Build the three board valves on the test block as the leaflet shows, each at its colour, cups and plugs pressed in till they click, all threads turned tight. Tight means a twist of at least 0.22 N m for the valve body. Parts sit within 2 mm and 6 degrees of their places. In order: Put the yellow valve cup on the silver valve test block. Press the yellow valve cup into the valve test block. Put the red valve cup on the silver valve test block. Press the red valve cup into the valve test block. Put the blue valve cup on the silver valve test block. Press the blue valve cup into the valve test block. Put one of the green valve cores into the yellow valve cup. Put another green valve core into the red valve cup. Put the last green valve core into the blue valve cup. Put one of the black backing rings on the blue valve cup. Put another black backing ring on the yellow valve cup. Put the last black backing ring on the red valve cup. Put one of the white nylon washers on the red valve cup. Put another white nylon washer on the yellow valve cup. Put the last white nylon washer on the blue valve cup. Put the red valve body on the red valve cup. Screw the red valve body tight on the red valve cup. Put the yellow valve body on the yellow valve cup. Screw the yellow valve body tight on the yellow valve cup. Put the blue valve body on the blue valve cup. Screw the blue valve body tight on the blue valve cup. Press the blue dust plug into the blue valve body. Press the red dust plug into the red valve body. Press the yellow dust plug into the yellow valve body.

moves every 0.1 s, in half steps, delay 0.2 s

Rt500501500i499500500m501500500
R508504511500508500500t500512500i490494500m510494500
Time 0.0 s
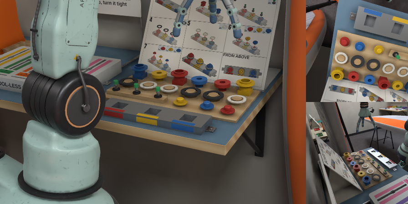C524 R530585546500600500428500570142t500418647i571541647m429541647e470504485

R522510527500520500500
R535516541500530500500t500511499i491495499m509495499
R543520549500534500500t500507499i491495499m509495499
R544522550500536500500t500506500i490495500m510495500
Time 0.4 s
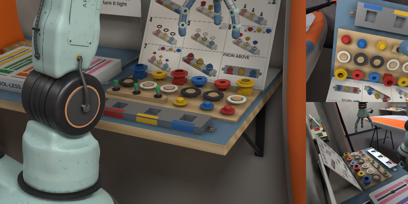C524 R535587551500600500438500578124t500430647i561535647m440535647e474506490

R543524549500538500500t500505500i490494500m510494500
R541528548501538498500t500506500i489494500m511494500
R541532548501538498500t500507500i496497500m504497500
R539534547503538499500t500508500i496497500m504497500
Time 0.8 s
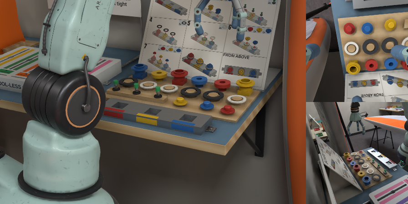C524 R544593562500600499462501593101t500438647i549528647m451528647e484512500

R540536545503538499500t500508500i497498500m503498500
R537540541500538500500t500502501i492495500m508495500
R535546538500538500500t500519498i471483493m529483493
R531552536501538498500t500502500i500501500m500501500
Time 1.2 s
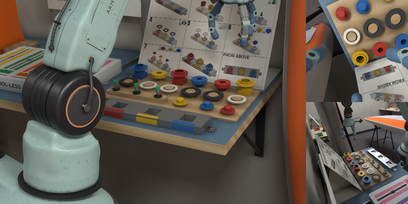C524 R553602572499600499494501600084t500446647i542524647m458524647e493520509

R527554532501536498500t500502499i502502500m498502500
R521558524501536498500t500493500i515509502m485509502
R517562520503538499500t500497500
R512562513502530501500
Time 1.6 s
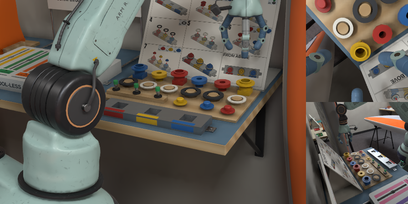C524 R558613578500600499518501598077t500451646i539523646m461523646e500529516

R508556506500516500500
R503538504
hold
R500502500
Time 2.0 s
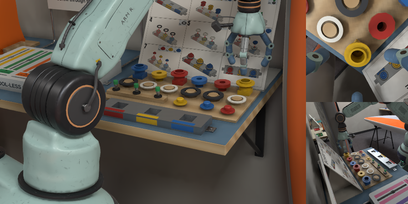C524 R560624580500600500533501595085t500449646i544525646m456525646e503533520

hold
Rt500502500i499499500m501499500
R498508499t500512500i489494500m511494500
R498524499t500512500
R497536501t500512500i490494500m510494500
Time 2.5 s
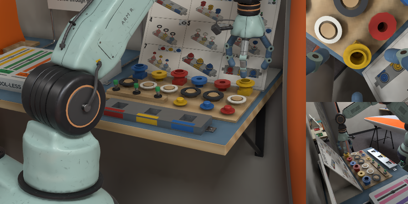C524 R560625580500600500532500595084t500450646i543525646m457525646e503534520

R499540502t500512500i490494500m510494500
R500534500t500502500i498498500m502498500
R500526500t500505499i493496499m507496499
R500516500t500504500i496498500m504498500
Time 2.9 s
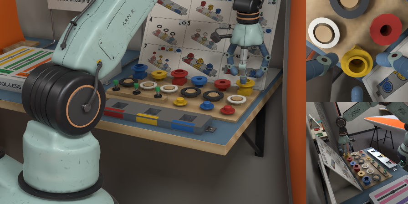C524 R559632580500600500532500595053t500466647i530518646m470518646e504536521

R500508500
Rt500501500i499499500m501499500
R500502500t500504498i494496498m506496498
Rt500507497i489493496m511493496
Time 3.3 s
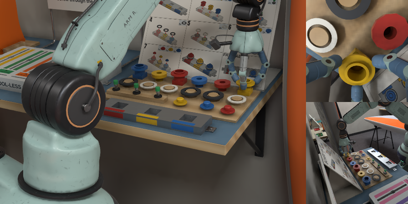C524 R559635580500600500532500595047t500468646i527516646m473516646e505537522

Rt500508497i488493496m511493496
Ri489494496
hold
Rm511494496
hold
R496488498
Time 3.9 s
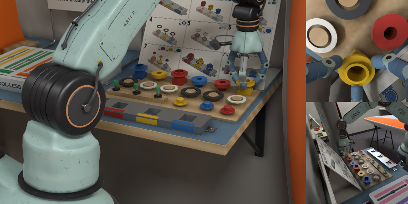C524 R559635580500600500532500595046t500469646i526515646m473515646e505537522

R489470495
R468460484
R439464469
R417476460
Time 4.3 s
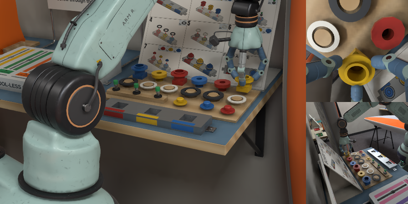C524 R556630579500600500532500595046t500469646i526515646m473515646e502532519

R407488457
R405496454
R405500454
R405500454
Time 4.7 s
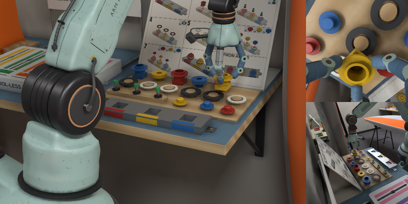C524 R537627570500600500532500595046t500469646i526515646m473515646e490519510

R406500454
R406500454
R408500455
R408502455
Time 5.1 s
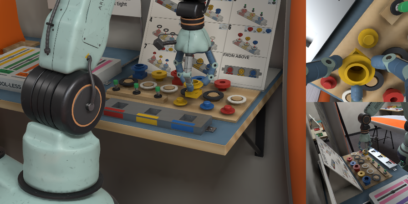C524 R514627558501600500532500595046t500469646i526515646m473515646e479510501

R412504457
R426506464
R446510474
R469510486
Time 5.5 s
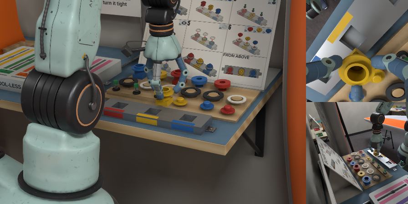C524 R498627551501600500532500595046t500469646i526515646m473515646e471505492

R489506495
hold
R500500500
hold
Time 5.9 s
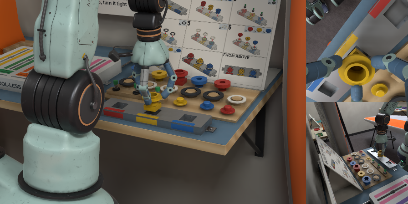C524 R494629549500600500532500595046t500469646i526515646m473515646e470505491

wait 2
R502504501500498500500
R501510503500496500500
R501510503
R500508500
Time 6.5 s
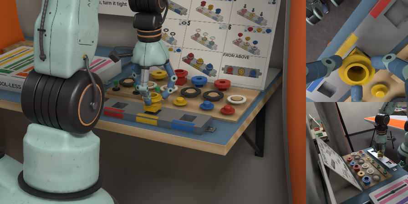C524 R494630549500600500531500595046t500469646i526515646m473515646e470505492

R500506500
R500506500
R500506500
hold
